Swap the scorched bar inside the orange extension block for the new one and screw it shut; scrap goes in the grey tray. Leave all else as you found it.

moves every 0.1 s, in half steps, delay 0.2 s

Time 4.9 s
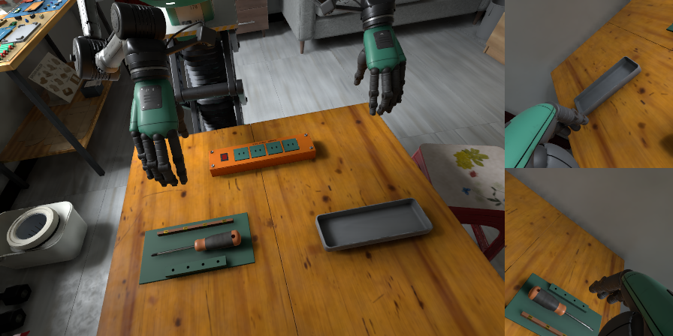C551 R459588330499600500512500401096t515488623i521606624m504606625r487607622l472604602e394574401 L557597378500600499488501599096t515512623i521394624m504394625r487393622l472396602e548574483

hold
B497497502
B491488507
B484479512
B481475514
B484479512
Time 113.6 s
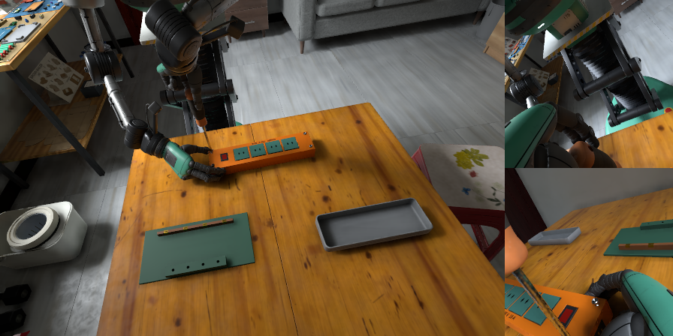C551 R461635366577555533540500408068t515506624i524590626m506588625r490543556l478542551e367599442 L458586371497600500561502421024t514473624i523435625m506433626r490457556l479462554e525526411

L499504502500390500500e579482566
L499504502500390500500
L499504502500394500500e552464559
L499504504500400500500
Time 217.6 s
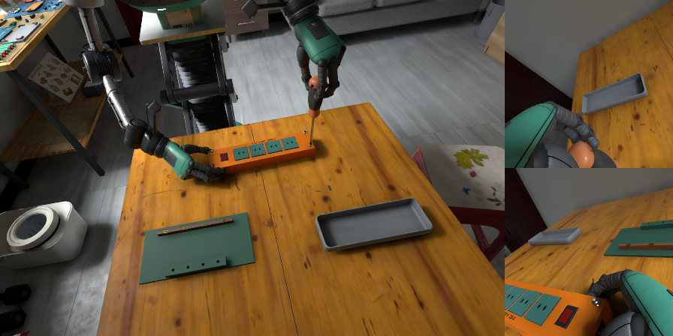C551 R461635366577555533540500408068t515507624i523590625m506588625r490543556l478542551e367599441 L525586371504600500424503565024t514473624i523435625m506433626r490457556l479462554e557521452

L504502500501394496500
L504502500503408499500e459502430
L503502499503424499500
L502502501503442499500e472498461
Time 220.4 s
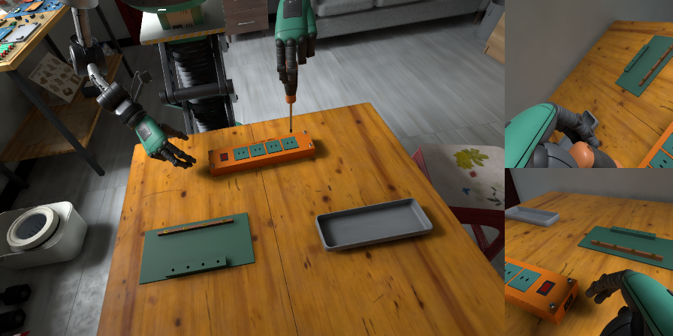C551 R440627374552583519532502405084t515497624i523596625m506596625r490540566l479539559e352596452 L510577376505600496527502596024t514473624i523435625m506433626r490457556l479462554e561526473

R474488533490506537500 L481500505500598504500e500482463
R474488533490506537500 L481500505501596503500e496474445
R474488533490506537500 L483500506501588503500e493472437
R474490533490506537500 L485502505501580503500
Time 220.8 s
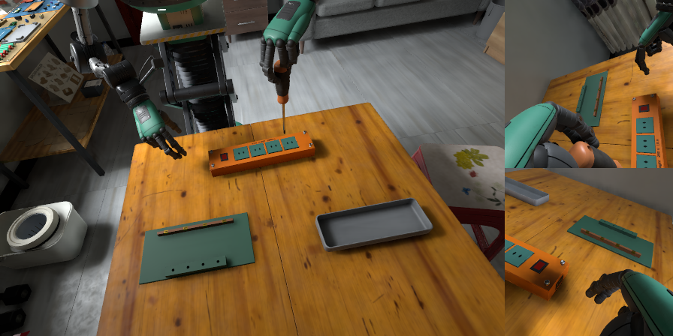C551 R433625381527596509525502403084t515497624i523596625m506596625r490540566l479539559e351596456 L506578377501600494586502551024t514473624i523435625m506433626r490457556l479462554e560523467

R475490531490506535500 L488500504501564503500
R477492530492506531500 L490500503501546503500
R486496520494504521500 L493500502502524501500
hold
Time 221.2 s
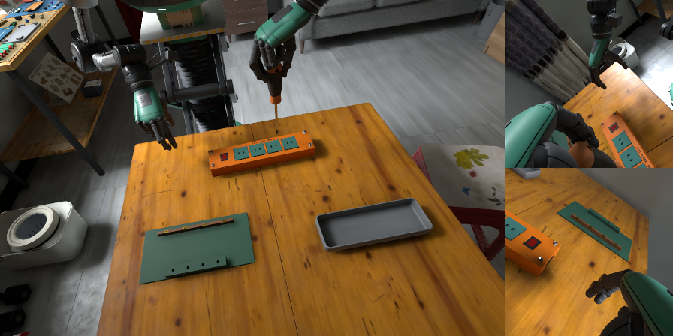C551 R427623386505600501520500402084t515497624i523596625m506596625r490540566l479539559e352596458 L503578378497600495600503507024t514473624i523435625m506433626r490457556l479462554e558520456

L500498500500502500500
hold
hold
hold
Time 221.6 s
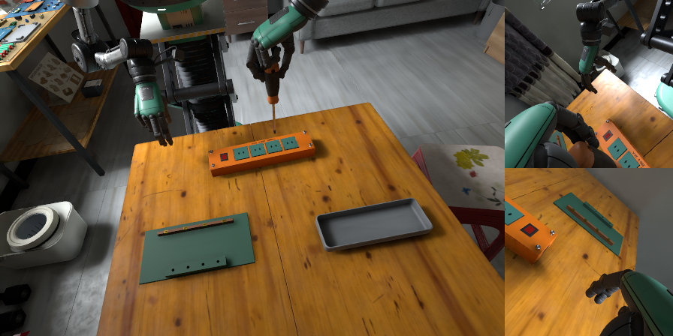C551 R426622387500600500519499402084t515497624i523596625m506596625r490540566l479539559e352596458 L503578378497600495600503502024t514473624i523435625m506433626r490457556l479462554e558520455

B502506500
B507516500
B512529500
B517540500
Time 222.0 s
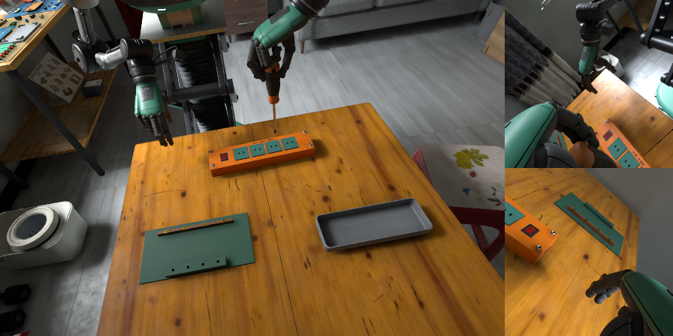C551 R428622387501600499519499402084t515497624i523596625m506596625r490540566l479539559e355596458 L504578378498600495600502503024t514473624i523435625m506433626r490457556l479462554e561520454

B520549500
B523556501
B525560501
B527563500
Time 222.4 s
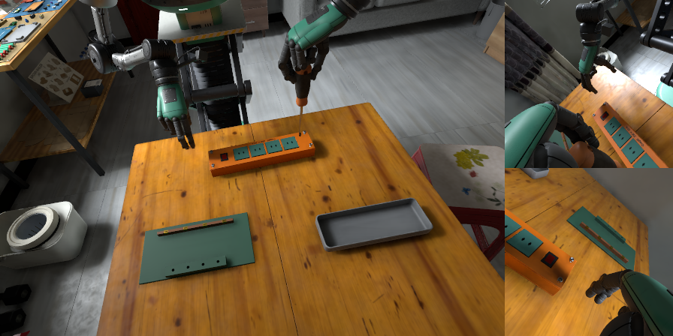C551 R452622381501600500520500402084t515497624i523596625m506596625r490540566l479539559e375596453 L529578372497600495600503503024t514473624i523435625m506433626r490457556l479462554e580520449

B526562500
B525560501
B522554501
B519546500
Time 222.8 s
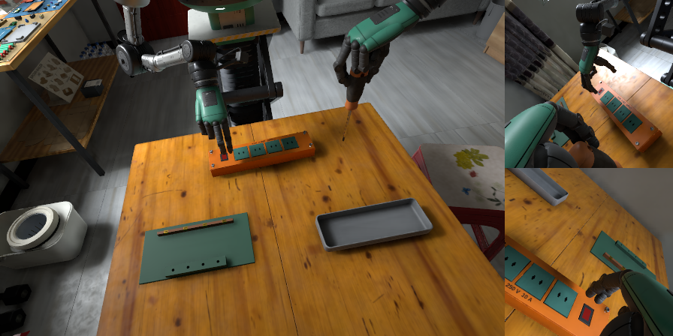C551 R475623375500600500520500402084t515497624i523596625m506596625r490540566l479539559e401596446 L552579366497600495600503503024t514473624i523435625m506433626r490457556l479462554e607520443

B515536500
B511524500
B505512500
hold
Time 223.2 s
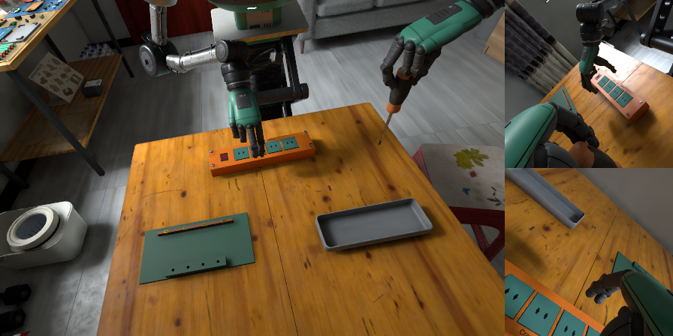C551 R492623371500600500520500402084t515497624i523596625m506596625r490540566l479539559e417596442 L569579362497600495600504503024t514473624i523435625m506433626r490457556l479462554e623520439

hold
hold
hold
hold
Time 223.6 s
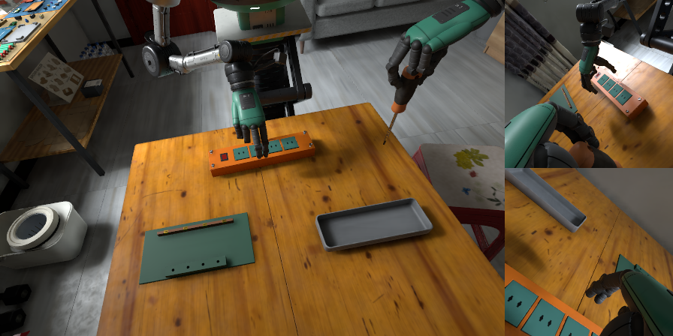C551 R492622371501600500520500402084t515497624i523596625m506596625r490540566l479539559e418596442 L569578363497600495600503503024t514473624i523435625m506433626r490457556l479462554e624520439

hold
hold
E499500
E485503
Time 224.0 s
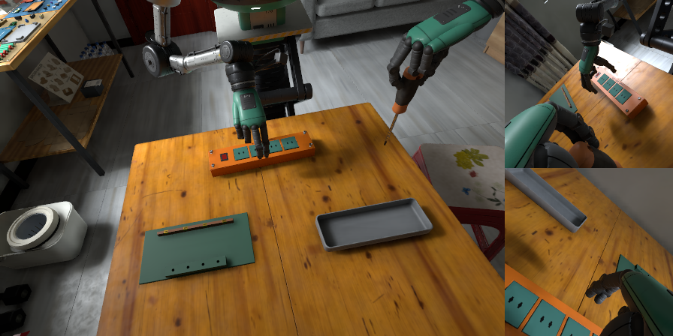C551 R492622371500600500520500402084t515497624i523596625m506596625r490540566l479539559e418596442 L569578362497600495600503503024t514473624i523435625m506433626r490457556l479462554e624520439

E458508
E425514
E402519
E399519
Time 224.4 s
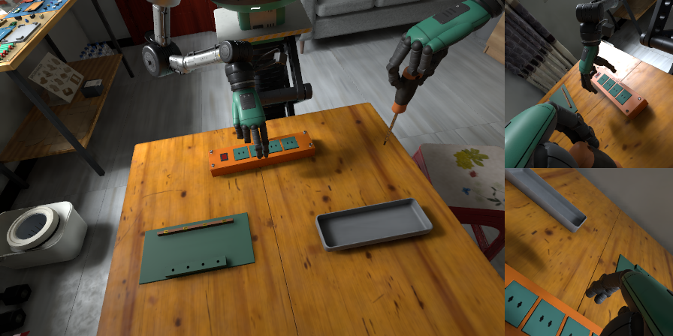C551 R492623371500600500520500402084t515497624i523596625m506596625r490540566l479539559e418596442 L569579362497600495600503503024t514473624i523435625m506433626r490457556l479462554e624520439

E419516
hold
hold
hold
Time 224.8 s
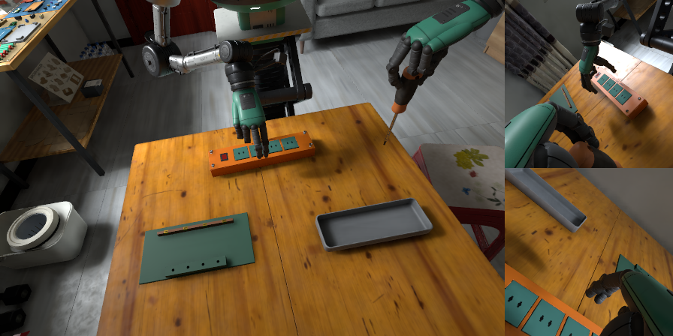C551 R492622371500600500520500402084t515497624i523596625m506596625r490540566l479539559e418596442 L569579362497600495600503503024t514473624i523435625m506433626r490457556l479462554e624520439

hold
hold
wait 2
R498512502
R499526504
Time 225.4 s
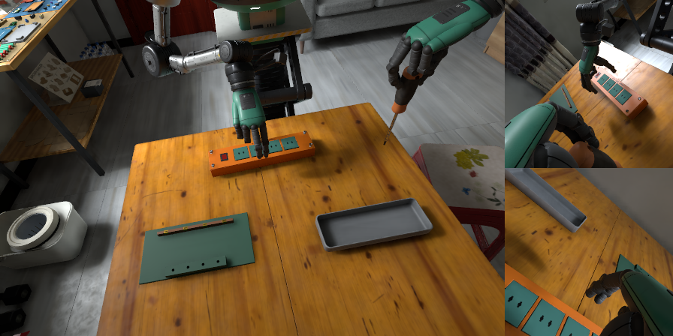C551 R492623371500600500520500402084t515497624i523596625m506596625r490540566l479539559e418596442 L569579362497600495600503503024t514473624i523435625m506433626r490457556l479462554e624520439

R499534506
R499532504
R499526504
R498520502
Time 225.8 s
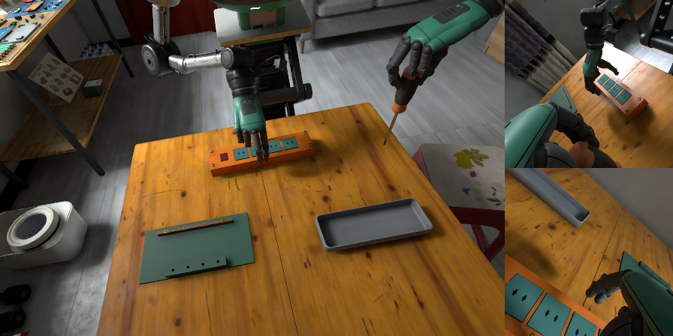C551 R492629372500600500520500402084t515497624i523596625m506596625r490540566l479539559e417596444 L569579362497600495600503503024t514473624i523435625m506433626r490457556l479462554e624520439

R500510502
R500504500
hold
hold
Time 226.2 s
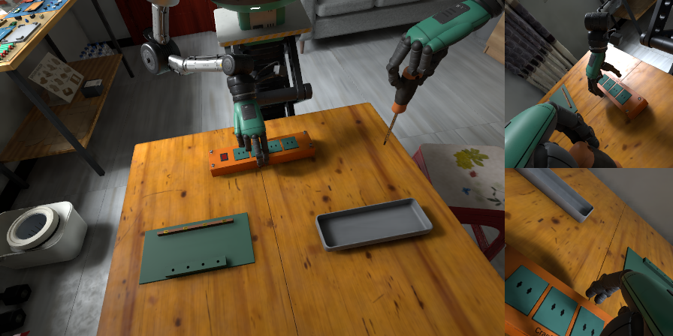C551 R492631372500600500520500402084t515497624i523596625m506596625r490540566l479539559e416596445 L569578362497600495600503503024t514473624i523435625m506433626r490457556l479462554e624520439

Rt500503500i500497500m500497500
Rt500505500i500495500m500495500
Rt500505500i500495500m500495500
Rt500505500i500495500m500495500
Rt500505500i500495500m500495500
Rt500505500i500495500m500495500
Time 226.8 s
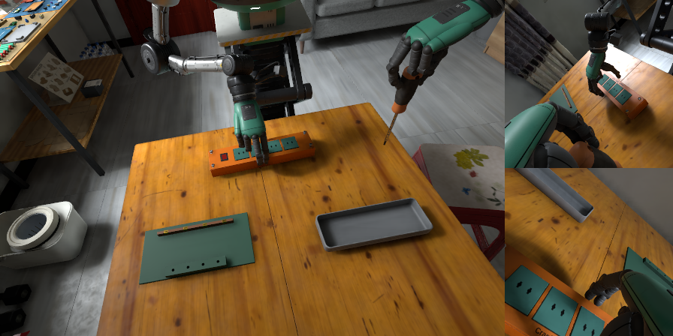C551 R492631372500600500520500402072t515503624i523590625m506590625r490540566l479539559e416596445 L569579362497600495600503503024t514473624i523435625m506433626r490457556l479462554e624520439

Rt500501500i501500500m500499500
Rt500507500i500497500m500497499r500500499
Rt500514500i500494500m500494499r500500497l500500497
Rt501519499i499491500m500492499l501500497
Rr500500497
R500496500t501519499i499489500m500490499r500500497l501501498
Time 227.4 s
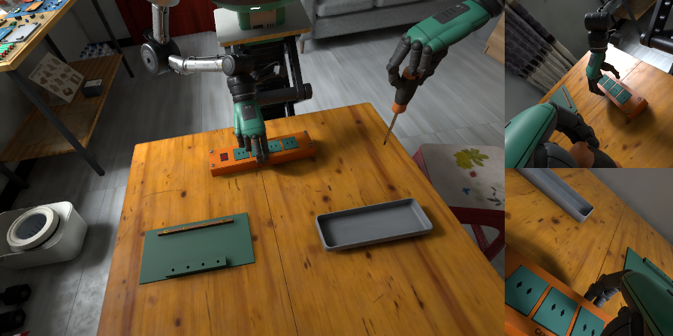C551 R492631372500600500520500402067t515506624i524588625m506588625r490540564l479539557e416596445 L569578362497600495600503503024t514473624i523435625m506433626r490457556l479462554e624520439

R500492500r500500497l500500498
R500490500r500500497l500500498
R500490500r500500497l500500498
R500490500
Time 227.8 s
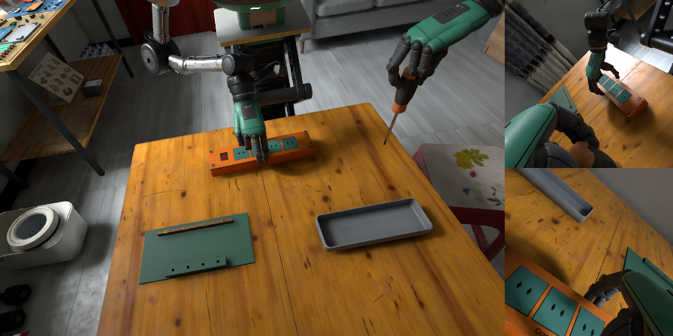C551 R492630372500600500520500402067t515506624i523587625m506588625r490540560l479540554e417596445 L569579362497600495600503503024t514473624i523435625m506433626r490457556l479462554e624520439

R500488500r500501498l500501498
R500486500
R500486500
Rr499501499l500501499
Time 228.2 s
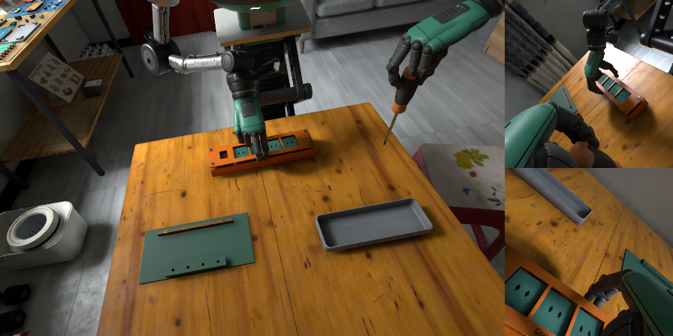C551 R492628372500600500520500402067t515506624i523587625m506588625r491541558l479540552e417596444 L569579362497600495600503503024t514473624i523435625m506433626r490457556l479462554e624520439

hold
hold
R497482494r500501499
R492468485
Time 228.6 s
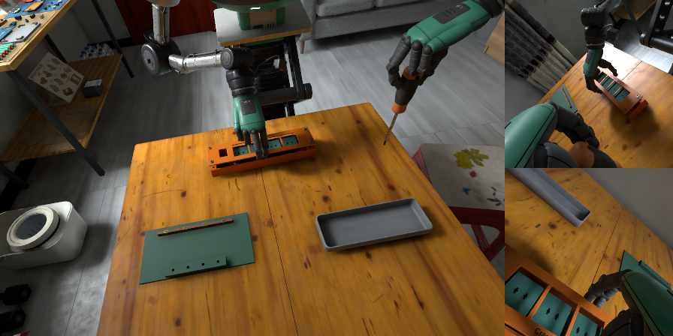C551 R492627372500600500520500402067t515506624i523587625m506588625r490542557l478542551e417596444 L569579362497600495600503503024t514473624i523435625m506433626r490457556l479462554e624520439

R479470460
R467488436
R461496418
R461498414
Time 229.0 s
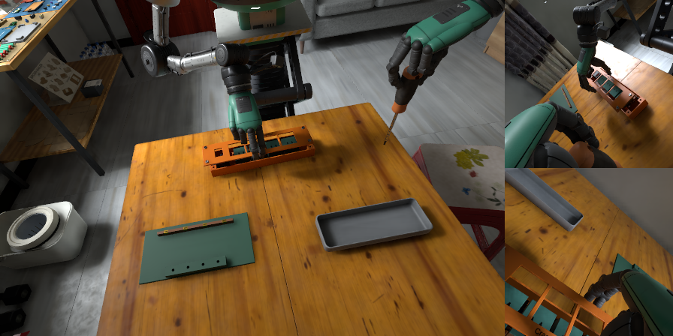C551 R487623363500600500520500402067t515506624i523587625m506588625r490542556l478542551e417596439 L569578362497600495600503503024t514473624i523435625m506433626r490457556l479462554e624520439

R461498414500502500500
R459498415e492490451
R459498417
R459498417
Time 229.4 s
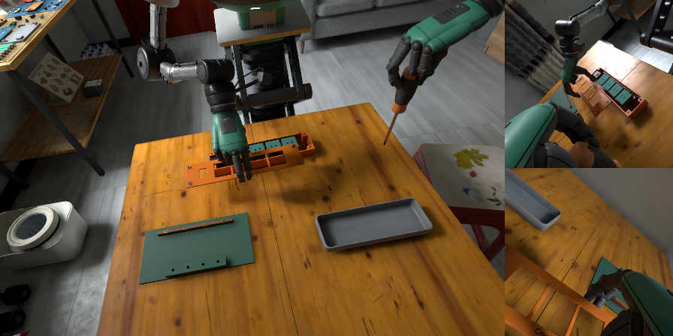C551 R480623347500600500519500402067t515506624i523587625m506588625r490542556l478542551e416595430 L569579362497600495600503503024t514473624i523435625m506433626r490457556l479462554e624520439

R461498416500502500500
R461498414
R461498414498502498500
R459498417498502498500
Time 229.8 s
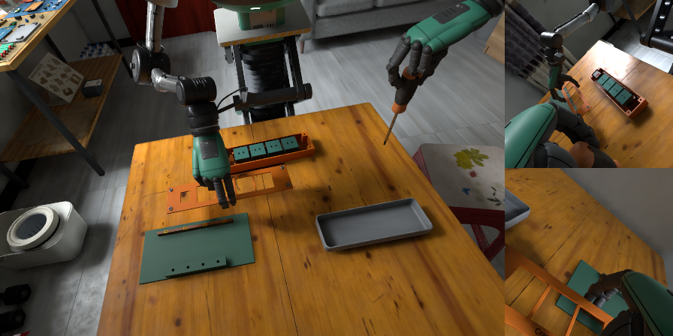C551 R472623330500600501519501402067t515506624i523587625m506588625r490542556l478542551e416592419 L569578362497600495600503503024t514473624i523435625m506433626r490457556l479462554e624520439

R459498417498502500500
R461498416498502500500
R461498416498502500500
R461500418498502500500
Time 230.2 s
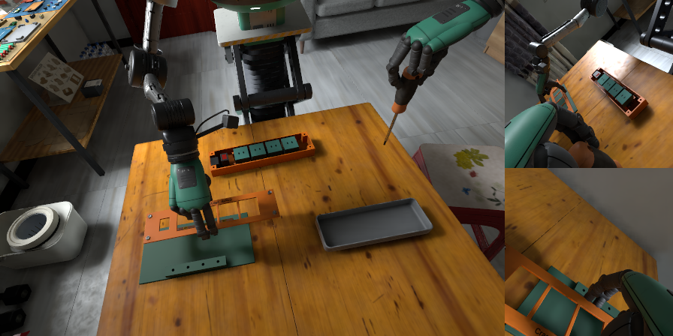C551 R463623310500600501517501402067t515506624i523587625m506588625r490542556l478542551e418588409 L569578362497600495600503503024t514473624i523435625m506433626r490457556l479462554e624520439

R464508426498502500500
R472520441
R481532464
R492536485
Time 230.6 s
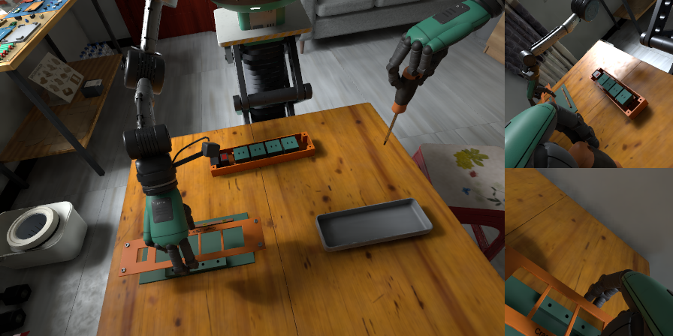C551 R457625297500600501517501401067t515506624i523587625m506588625r490542556l478542551e421584400 L569579362497600495600503503024t514473624i523435625m506433626r490457556l479462554e624520439

R499524496
R500510500
hold
hold
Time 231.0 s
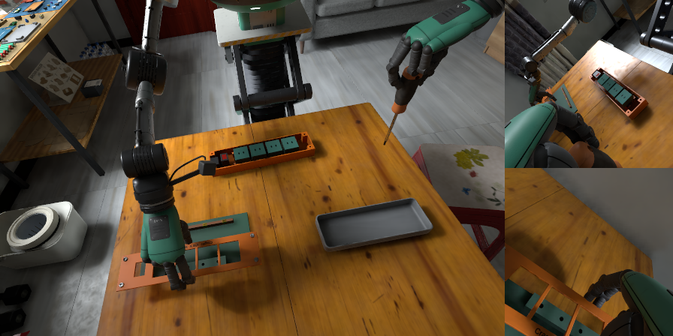C551 R456630295500600500517500401067t515506624i523587625m506588625r490542556l478542551e423584399 L569579362497600495600503503024t514473624i523435625m506433626r490457556l479462554e624520439

hold
R502506498
R503514496498500500500
R505520495498500498500
R506518497498500498500
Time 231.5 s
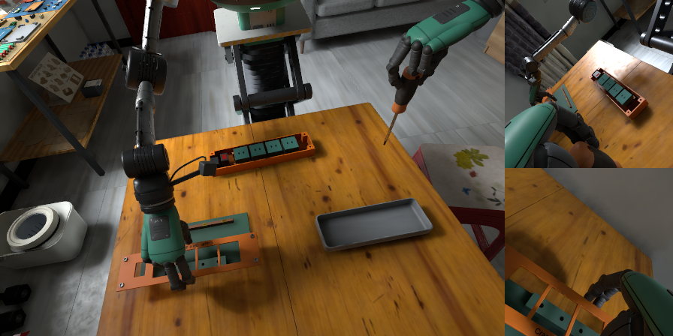C551 R456632295500600500517500401067t515506624i523587625m506588625r490542556l478542551e423584399 L569579362497600495600503503024t514473624i523435625m506433626r490457556l479462554e624520439

R504514499
R502508500
R500504500
hold
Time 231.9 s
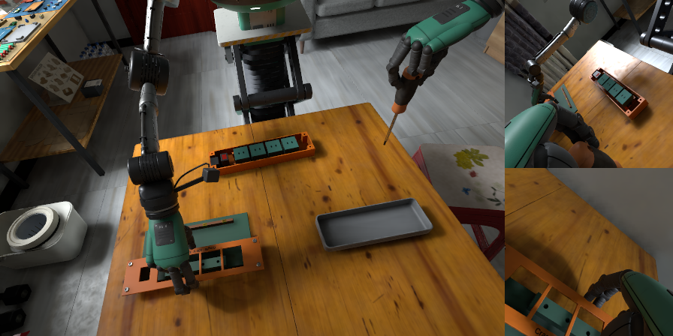C551 R457635294501600499517499401067t515506624i523587625m506588625r490542556l478542551e424584399 L569579362497600495600503503024t514473624i523435625m506433626r490457556l479462554e624520439

hold
Rt501510500i500495500m500495500
Rt500499500i500499500m500499500
Ri500501500m500501500
Rt500499500i500502500m500502500
Rt500499500i500503500m500503500
Rt500498500i500503500m500503500
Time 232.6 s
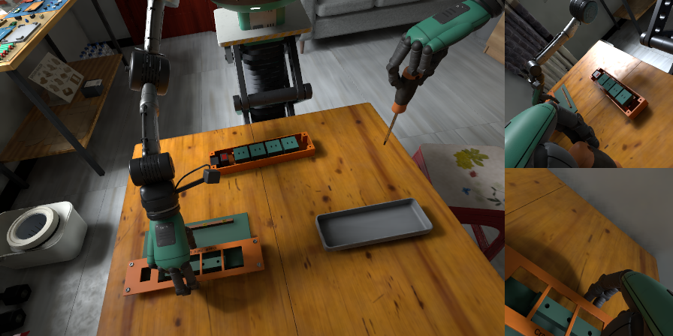C551 R457635294501600499517499401070t515503624i524588625m507589625r490542556l478542551e424584399 L569579362497600495600503503024t514473624i523435625m506433626r490457556l479462554e624520439

Rt500496500i500505500m500504500r500500503l500500502
Rr500499504l500499503
Rt500498500i500502500m500502500r500497504l501497504
Rr500499505l501498505
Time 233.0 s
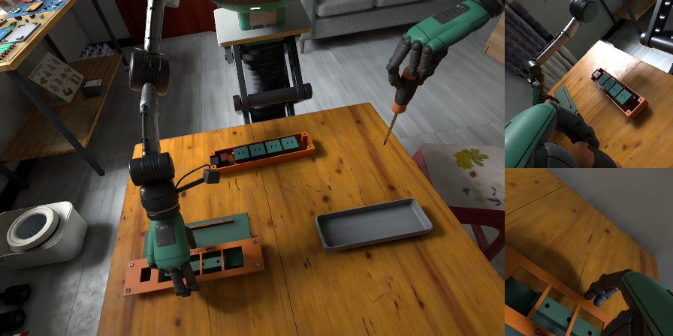C551 R457635294501600499517499401079t515500624i524594625m507593625r490542559l478541553e424584399 L569579362497600495600503503024t514473624i523435625m506433626r490457556l479462554e624520439

R500490500r500500504l500500503
R500470500r500501503l500500503
R500454500r500500502
R500448500r500500502
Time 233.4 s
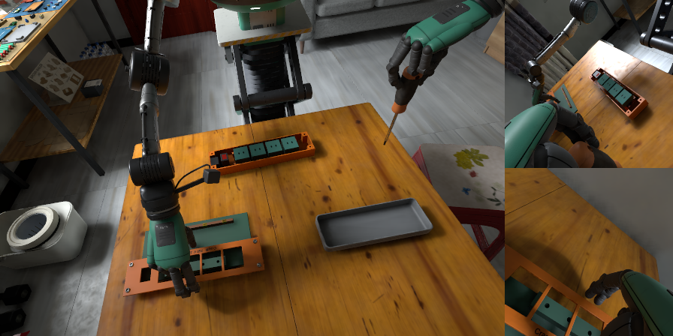C551 R457633294501600499517499401080t515499624i524594625m507594625r490541564l478539558e424584399 L569579362497600495600503503024t514473624i523435625m506433626r490457556l479462554e624520439

R500460500l500500501
Rr500500501
R498496502
hold
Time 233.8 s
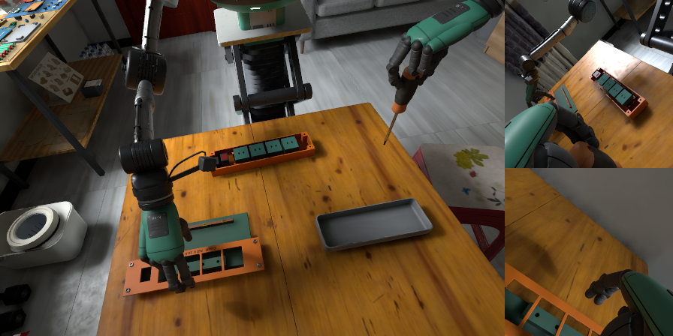C551 R457625294501600499517498401080t515499624i524594625m507594625r490541566l478539559e422583398 L569578362497600495600503503024t514473624i523435625m506433626r490457556l479462554e624520439

hold
Ri500501500m500499500
Rt500498500i498504500m499488499
Rt500494500i495507500m498462481
Rt500491499i493509499m499455463
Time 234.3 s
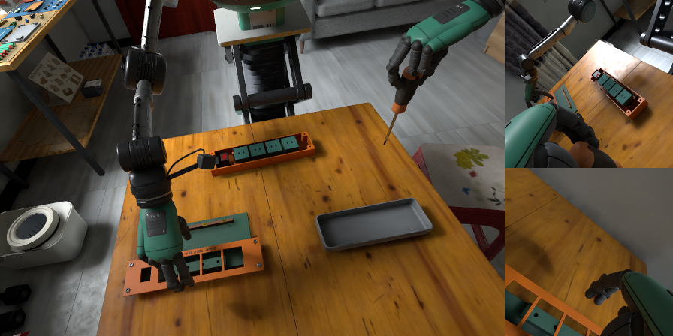C551 R457625294501600499517499401080t515499624i524595625m507593625r490540566l478539559e422583398 L569579362497600495600503503024t514473624i523435625m506433626r490457556l479462554e624520439

Rt500492499i494506498m501470457
Rt500495499m501488473
Rm501497490
Rm500499494
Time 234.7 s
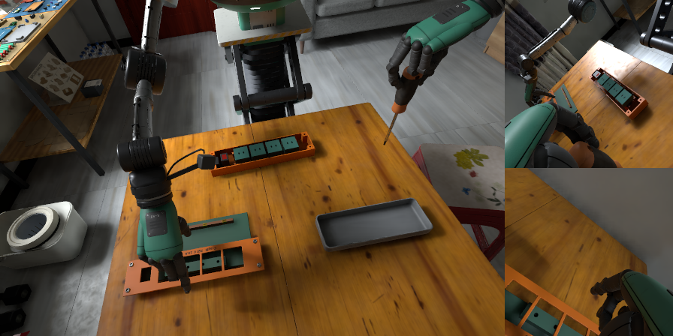C551 R457625294501600499517499401070t515489623i516603625m506546583r490540566l478539559e422583398 L569579362497600495600503503024t514473624i523435625m506433626r490457556l479462554e624520439

hold
hold
hold
R507498521t500510501i499496500
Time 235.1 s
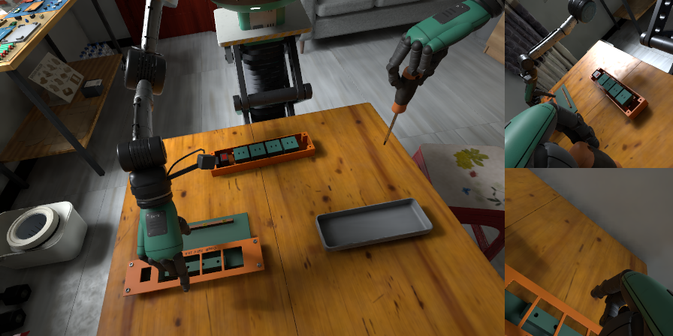C551 R457625294501600499517499401069t515488623i515601625m506544575r490540566l478539559e422583398 L569579362497600495600503503024t514473624i523435625m506433626r490457556l479462554e624520439

R514498545t500515501i499490500
R522500574500498500500t500514499i500491500
R526500591t500511493i500495497
R530502605502498502500t500511486i500493489
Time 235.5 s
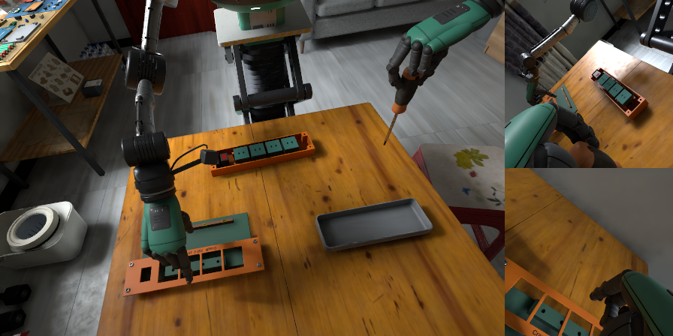C551 R459625302501600498517498401050t515502624i515591626m506544574r490540566l478539559e420586404 L569579362497600495600503503024t514473624i523435625m506433626r490457556l479462554e624520439

R532500609t501509487i501490485
R533500613502498500500t500504500i500495497m500500499r500500499e471514570
R533500613502498500500t500500499i500501498m500499500r500499500
R533502613t500500497i500500499
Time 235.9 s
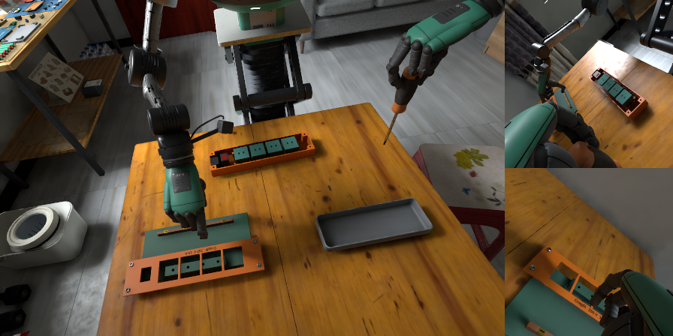C551 R465625321500600498518498402033t516514611i516581614m506544574r490540566l478539559e414591419 L569579362497600495600503503024t514473624i523435625m506433626r490457556l479462554e624520439

R533502613504498499500t500505494i501494496m500500499r500500499l501500499
R533502613t500509496i501490497m500500497r500500497l501500497
R533502613502498502500t500499499i500501497m500500501r500500501l500500501
R533502611502498502500t500497502i500503500m500500501r500500501l500500501
